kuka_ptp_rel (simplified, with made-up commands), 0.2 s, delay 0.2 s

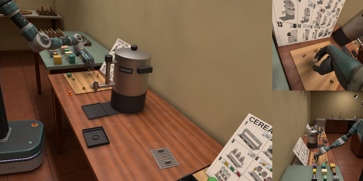R joints 34 3 -58 69 -7 -88 92, 562 18 66, 0 0 -100, 76 -64 0, 24, tips 15 27 125, 24 66 125, 6 66 125, -10 40 66, -22 39 60. Torso joints 809. Base. Camera 448 -1479 656, 29 85 -45, 96 -27 12

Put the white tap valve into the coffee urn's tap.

GRIP(12.7)
